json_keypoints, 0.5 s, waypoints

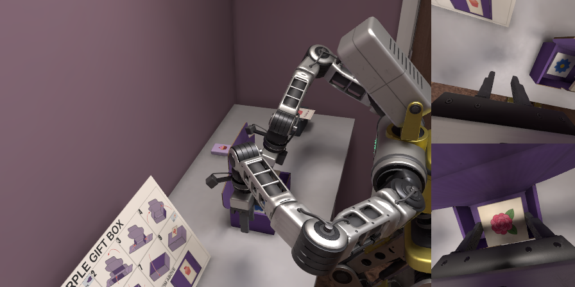R 425 24 120, 29 -2 -96, -4 -100 1, 90. L 397 274 160, 0 0 -100, 0 -100 0, 36. Base. Camera 132 1065 960, 33 -77 -55, -94 -34 -7
{"right": {"points": [390.3, 26.2, 235.2, 426.5, 78.5, 119.6, 422.6, -31.1, 120.8]}, "left": {"points": [396.8, 273.9, 280.4, 396.6, 246.3, 160.3, 396.7, 302.1, 160.4]}, "base": [0.0, 0.0, 0.000]}

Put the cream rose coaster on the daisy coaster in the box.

{"right": {"points": [393.5, 41.2, 235.6, 428.5, 92.9, 120.4, 427.4, -12.0, 120.8]}, "left": {"points": [396.7, 273.4, 281.1, 396.5, 245.7, 161.0, 396.6, 301.4, 161.1]}, "base": [0.0, -0.1, 0.000]}
